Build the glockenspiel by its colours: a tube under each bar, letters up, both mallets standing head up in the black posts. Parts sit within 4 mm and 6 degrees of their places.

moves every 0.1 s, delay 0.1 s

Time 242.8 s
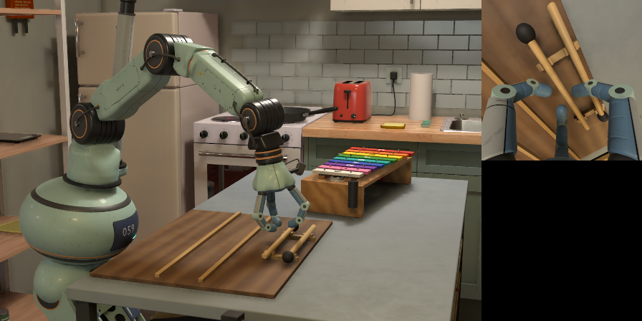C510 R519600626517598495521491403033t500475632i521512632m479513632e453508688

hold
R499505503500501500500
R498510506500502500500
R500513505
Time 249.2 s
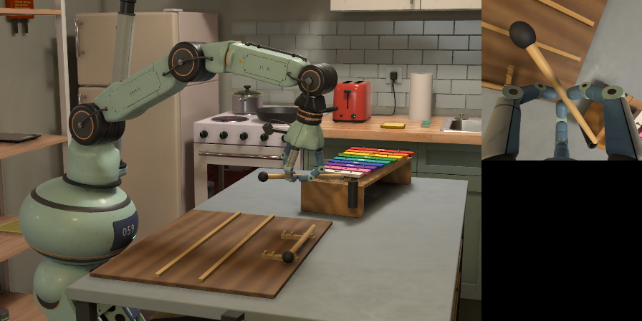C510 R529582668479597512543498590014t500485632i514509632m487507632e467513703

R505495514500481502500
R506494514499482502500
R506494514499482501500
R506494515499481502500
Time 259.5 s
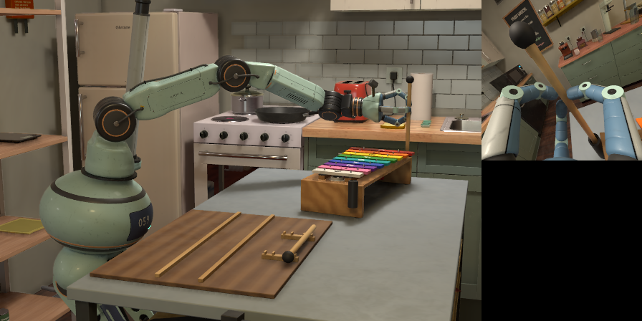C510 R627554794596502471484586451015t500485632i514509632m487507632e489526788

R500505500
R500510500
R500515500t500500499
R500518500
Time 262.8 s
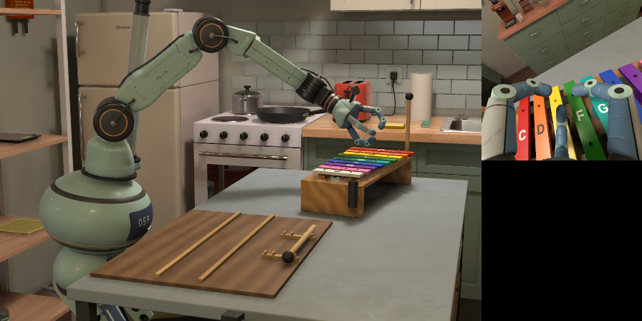C510 R592569753569555452429564471034t500475633i521512633m478512633e473495771

R478505455508512513500
R478506454509512513500
R478506454510513512500
R479507456510513511500
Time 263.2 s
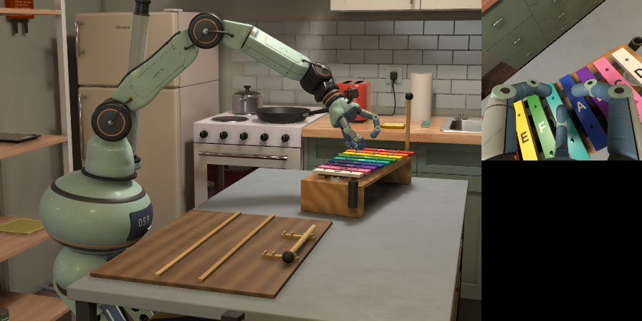C510 R581572733548572450415552493034t500475633i521512633m478512633e471494763

R479507456511513510500
R480507456511514508500
R480507456511515507500
R480507456511514506500
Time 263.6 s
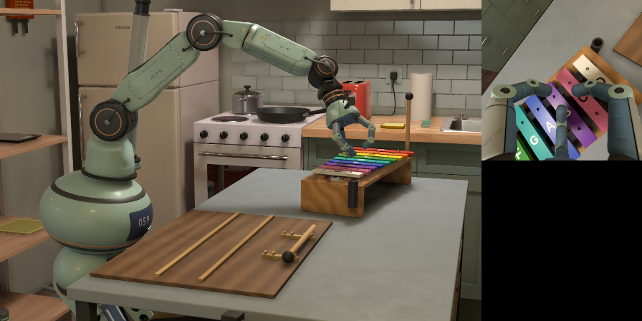C510 R572575714529585455410540519034t500475633i521512633m478512633e472496754

R480508457511515505500
R480508458511515504500
R481508459511515503500
R481509459511516501500
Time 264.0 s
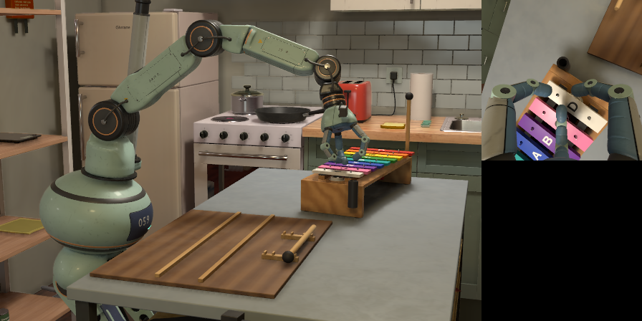C510 R563579696515593466415530544034t500475633i521512633m478512633e473501744

R481510458510516500500
R481510459510516500500
R482510461510516499500
R482510462509516498500
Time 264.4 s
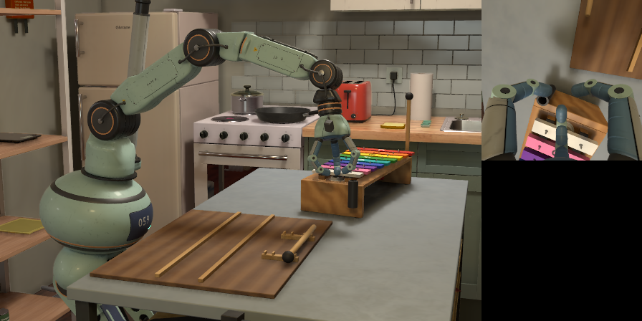C510 R554583679509597478429521568034t500475633i521512633m478512633e473507732

R482511462509516498500
R482512462508517497500
R483514463507517496500
R483514465507516496500
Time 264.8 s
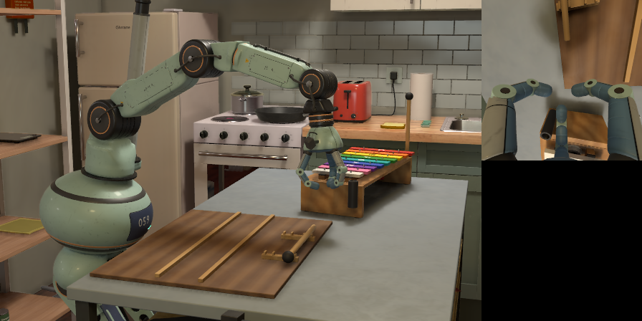C510 R546589663509599488450515585034t500475633i521512633m478512633e471514720

R483517466507517495500
R485519469506517495500
R488520475504515495500
R493519484503512496500
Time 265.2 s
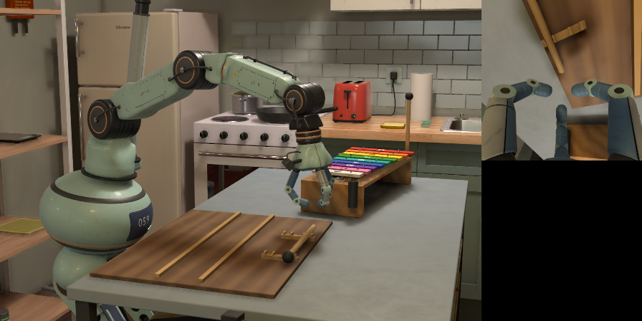C510 R540596650514599495473509596034t500475633i521512633m478512633e468520711

R496513493502508498500
R499506498
hold
R500500500
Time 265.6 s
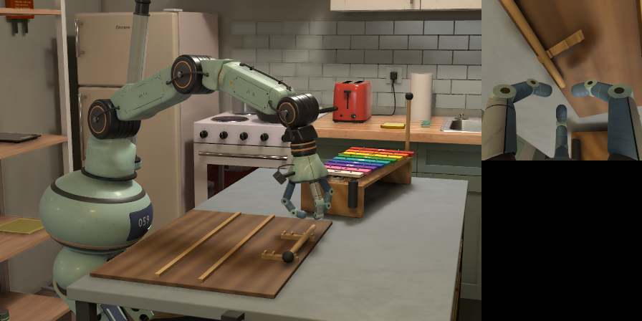C510 R539600648516599495480508598034t500475633i521512633m478512633e468522709

hold
B500498500
B500494500
B501487500
B501480500
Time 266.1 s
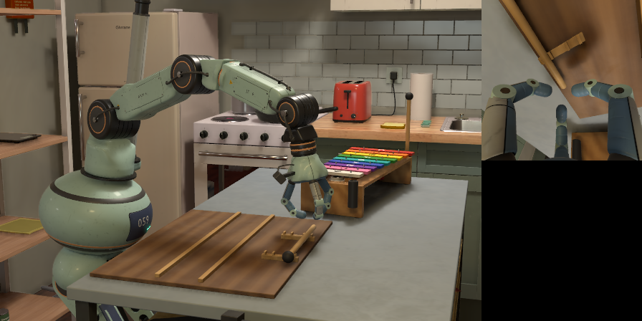C510 R538600646516599495480508598034t500475633i521512633m478512633e467522707

B501474500
B501470500
B501468500
B501467500
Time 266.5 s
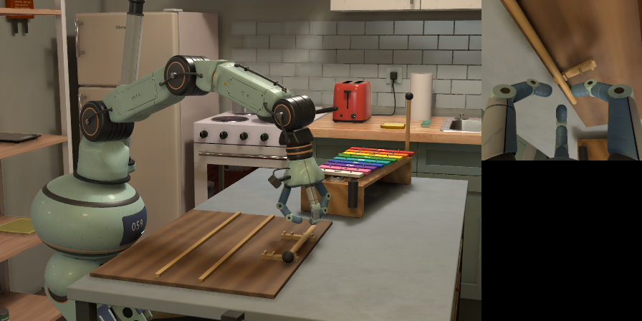C510 R535600633516599495480508598034t500475633i521512633m478512633e463522695

B502466500
B502467500
B501470500
B501475500
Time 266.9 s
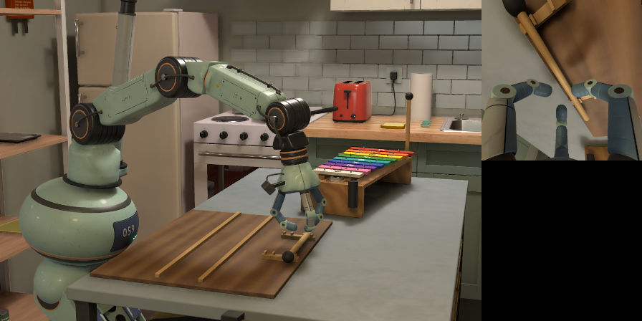C510 R531600619516599495480508598034t500475633i521512633m478512633e459522681

B501480500
B500487500
B500494500
hold
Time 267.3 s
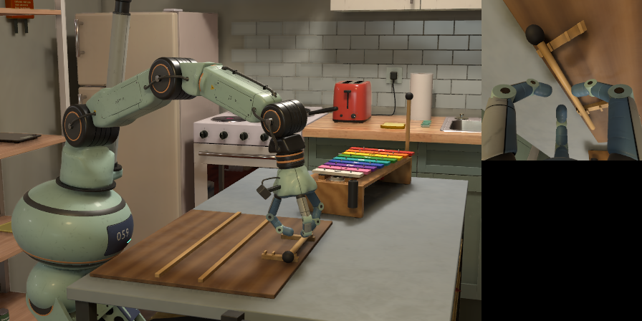C510 R529600613516599495480508598034t500475633i521512633m478512633e458522675

hold
hold
hold
hold
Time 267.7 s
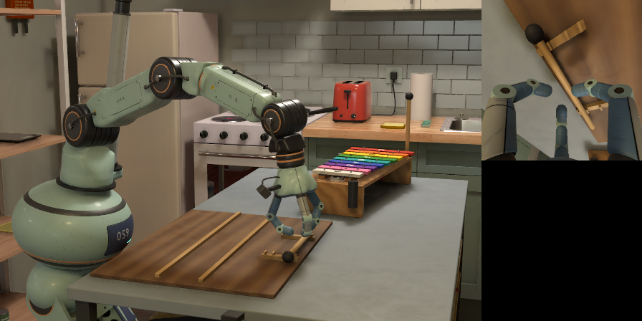C510 R529600614516599495480508598034t500475633i521512633m478512633e458522675

hold
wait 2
R500504501501500503500
R499509502501501505500
R500513501501501505500
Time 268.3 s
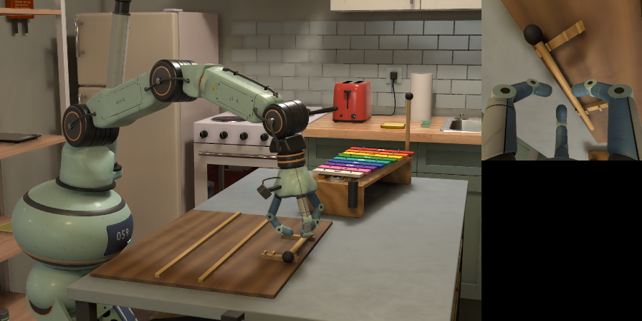C510 R529602614512599496480506598034t500475633i521512633m478512633e459525675

R501513500501501504500
R501514500
R501512500
R501507500
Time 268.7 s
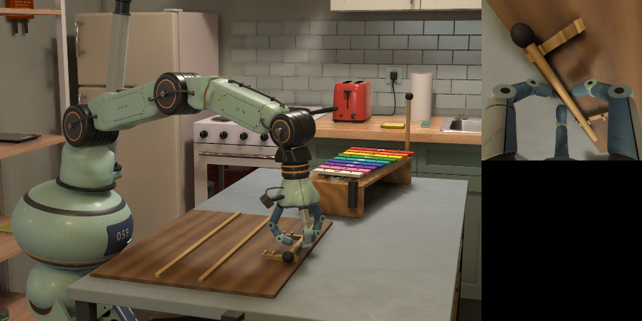C510 R529607614508600497481505598034t500475633i521512633m478512633e461531674

hold
R500500500
Rt500507500i494497500m505497500
Rt500502499i498499499m502499499
Rt500503498i496498497m504498498
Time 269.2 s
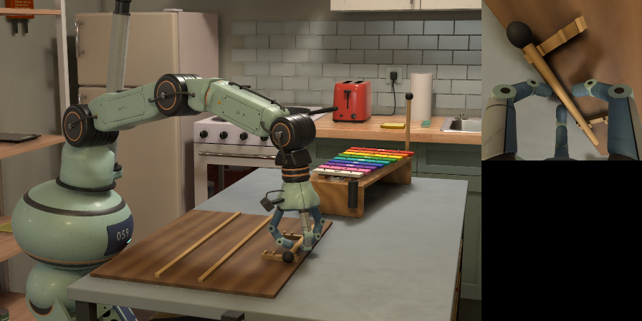C510 R529608614508600497481505598029t500478633i519511633m480511633e461532674

Rt500503500i495497500m504498500
Rt500508501i496498501
Rt500505501i497498501
Rt500503500i496497500m504498500
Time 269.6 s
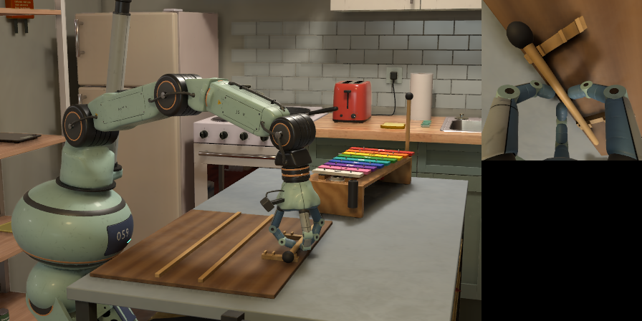C510 R529608614508600497481505598020t500483633i515509633m484509632e461532674

Rt500498500i500500499m504498500
Rt500500499i499499499m501500499
Rt500502498i496498497m502499498
hold
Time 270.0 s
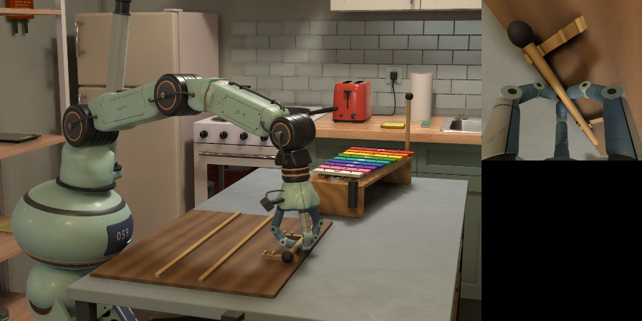C510 R529608614508600497481505598018t500483632i515509633m486508632e461532674

Rm503499499
hold
hold
R500495500m502500499
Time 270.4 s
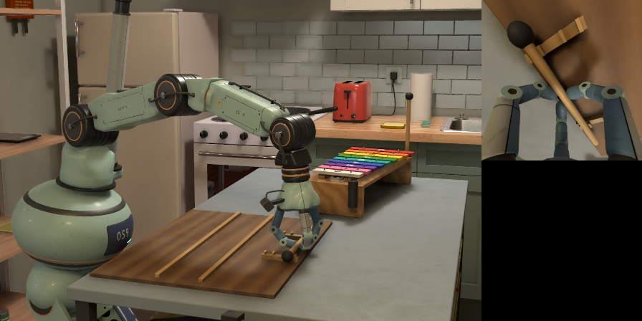C510 R529608614508600497481505598016t500484632i514509632m487507632e461532674

R500489500i496497498
R501486501499498501500
R502487504498495503500
R506484510496491504500
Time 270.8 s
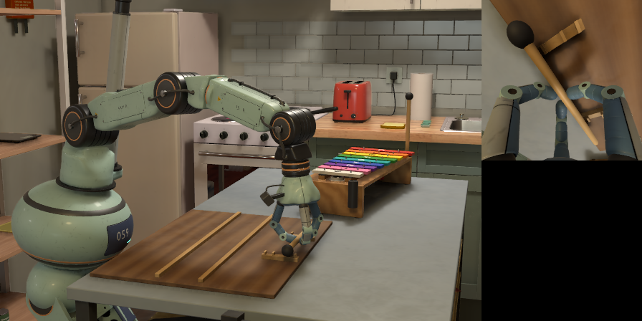C510 R529604615507600496479505598015t500484632i514508633m487507632e461530675

R508481516494488506500
R510480520493486507500
R511482522492485507500
R512482522490485506500
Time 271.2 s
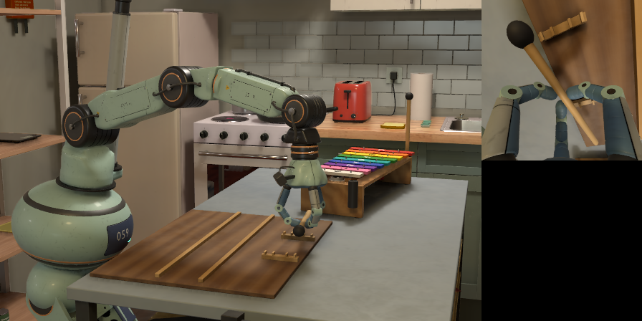C510 R533596622500599488460511591015t500484632i514508633m487507632e465525682

R511482523489486505500
R511481524489487505500
R512482524489487504500
R512482524488487503500
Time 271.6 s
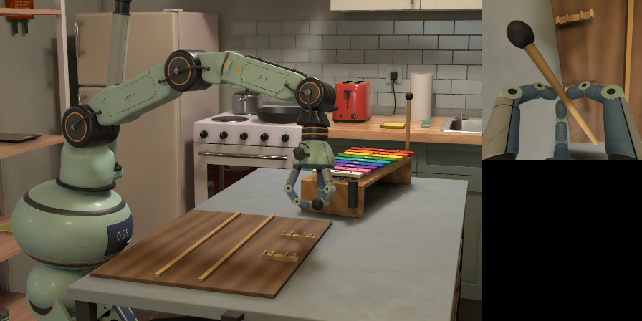C510 R538588631496596472441521578015t500484632i514508633m487507632e466514693

R512482525487487502500
R512482525486488501500
R512482525486489501500
R512482526486489500500
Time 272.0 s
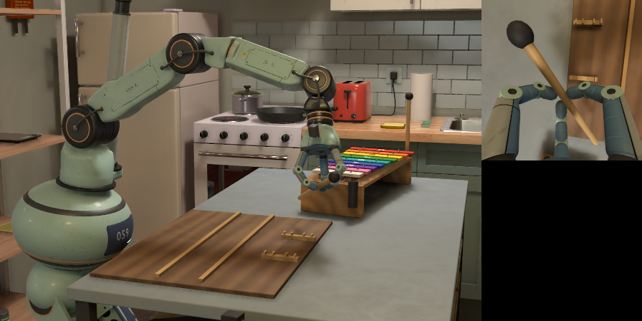C510 R543580641501588453427533560015t500484632i514508633m487507632e465505704

R512483526485489498500
R512483526485490497500
R511483526485491496500
R512483526485491495500
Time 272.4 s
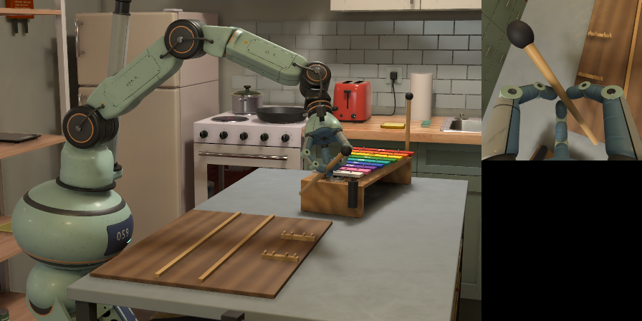C510 R549572652512576436420546539015t500484632i514508633m487507632e462497715

R512483525485491494500
R511484525486492493500
R512484526486493492500
R512484525486493490500
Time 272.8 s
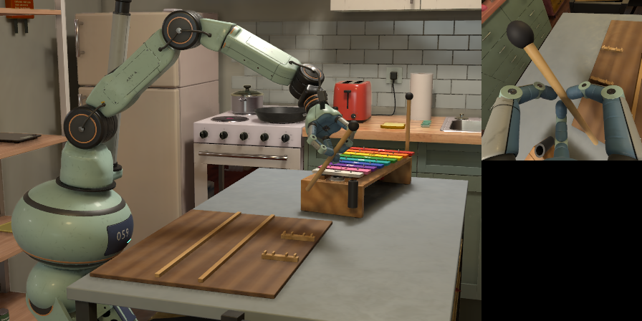C510 R555563664529556422422561515015t500484632i514508633m487507632e459492722

R511484525486494489500
R511484524486494489500
R512484524486495488500
R512485524488496487500
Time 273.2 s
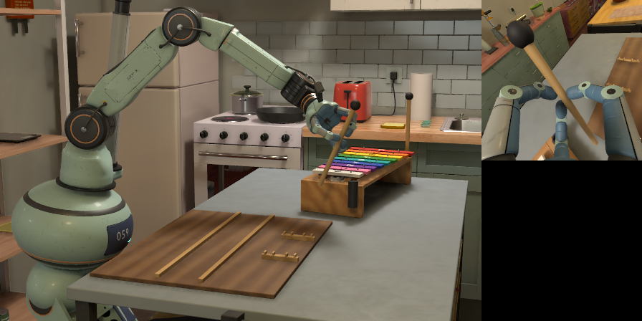C510 R560557673542536417432573497015t500484632i514508633m487507632e459491728

R512486524488496486500
R511486524488496486500
R510487523490497486500
R509489518492498488500t500501500i496497497m502501499
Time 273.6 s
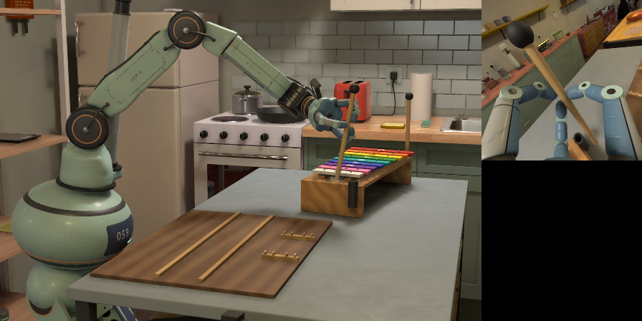C510 R565550683552512415448583480015t500484632i514508633m487507631e462494732

R506493511494499491500
R503496505
hold
R500500500
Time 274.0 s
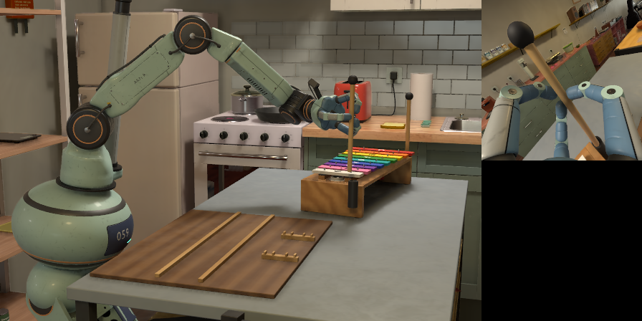C510 R567547687553500415457586473015t500484632i514508632m487507631e464496734

hold
hold
hold
R500504499499499499500
R501507497498498499500
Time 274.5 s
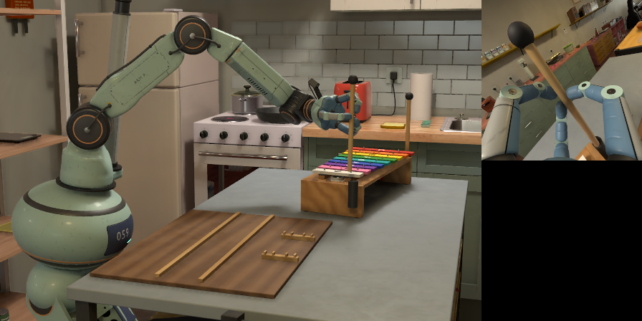C510 R567547687554500416458586473015t500484632i514508632m487507631e464497734

R502508497499498499500
R502507498499498499500
R501505499
hold
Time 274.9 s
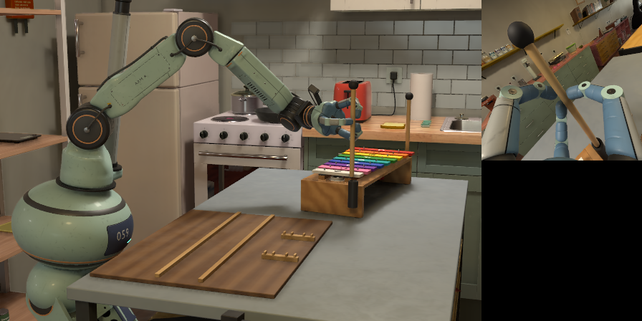C510 R568550686556498417460586470015t500484632i514508632m487507631e466498733

hold
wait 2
R501502498
R502505497500500501500
R502507498i496496497m502502500
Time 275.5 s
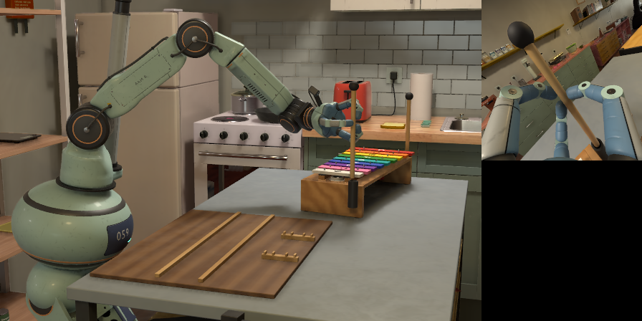C510 R569551686556498417459586470015t500484632i514508632m487507631e466499732

R501506500
R500506500t500502499i496498498m502500499
R500506500
hold
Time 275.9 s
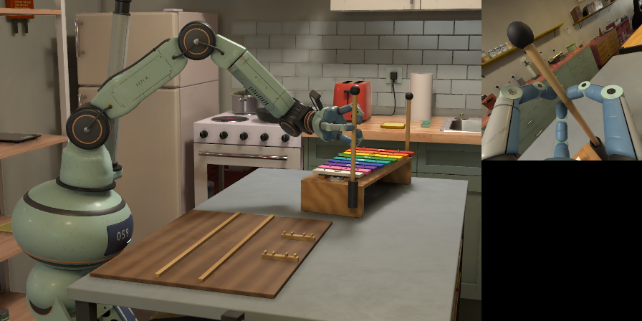C510 R569554686556498417459586470015t500485632i514508633m487507631e467500732

hold
hold
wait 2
R500505500
R500511500
